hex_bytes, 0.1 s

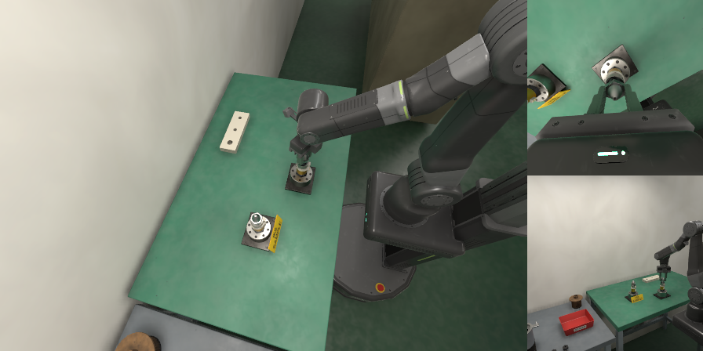R 97 676 435, 0 100 -1, 71 1 71, 33. Base. Camera 1683, -5 88 48, 100 6 0

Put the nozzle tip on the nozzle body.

8037FB80A800800800CA4800800800
